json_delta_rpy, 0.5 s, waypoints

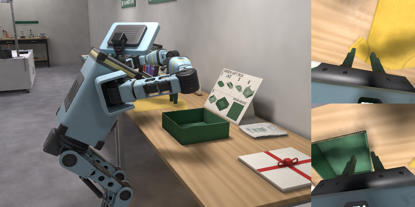R 410 -118 961, 0 0 -100, -4 100 0, 44. L 541 223 959, 0 0 -100, -6 100 0, 44. Base. Camera -194 -1627 1404, 30 91 -27, 95 -32 -1

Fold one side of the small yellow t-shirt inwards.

{"right": {"position": {"x": -0.2, "y": -0.2, "z": 0.0}}, "left": {"position": {"x": -0.2, "y": -0.1, "z": 0.1}}, "base": {"forward": 4.5, "left": 87.0, "turn_left": 0.0}}
